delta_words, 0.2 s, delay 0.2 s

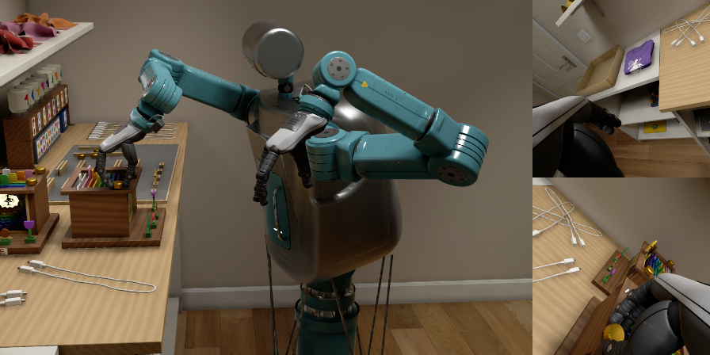R -328 485 1528, 1 100 0, -100 1 1, 18, tips 15 31 124, 24 64 125, 6 64 125. L 34 392 1199, 0 100 0, 73 0 69, 96, tips 15 12 123, 21 -106 124, 4 -106 125. Base. Camera 638, 0 30 96, 100 -1 0

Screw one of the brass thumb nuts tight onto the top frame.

R up 1 ccw 15 tipleft 1 open 6t500497500i500503500m501504500 L right 0 B500500500
